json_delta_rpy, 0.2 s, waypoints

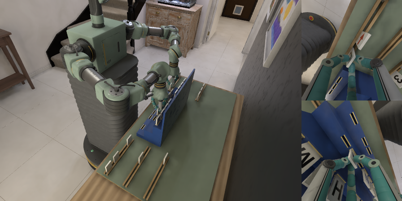R 452 -65 137, 8 -1 -100, -50 86 -5, 3, tips 0 -9 146, 12 6 147, -6 2 146. L 390 273 65, 5 0 -100, 50 86 3, 14, tips 0 14 147, 13 -8 147, -13 -7 147. Base. Camera 704 -700 804, -33 67 -67, 88 48 4

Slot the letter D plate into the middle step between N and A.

{"right": {"position": {"x": 0.2, "y": -0.2, "z": -0.4}, "rotation": {"roll": 0.0, "pitch": -0.1, "yaw": 0.0}, "grip": 0.05, "thumb": {"thumb_x": 0.0, "thumb_y": -3.0, "thumb_z": 0.0}, "index": {"index_x": 2.0, "index_y": 1.0, "index_z": 0.0}, "middle": {"middle_x": -2.0, "middle_y": 1.0, "middle_z": 0.0}}, "left": {"position": {"x": 0.0, "y": 0.0, "z": 0.1}, "grip": 0.04, "thumb": {"thumb_x": 0.0, "thumb_y": -5.0, "thumb_z": 0.0}, "index": {"index_x": -4.0, "index_y": 2.0, "index_z": 0.0}, "middle": {"middle_x": 5.0, "middle_y": 3.0, "middle_z": 0.0}}, "base": {"forward": 0.1, "left": -0.1, "turn_left": 0.0}}
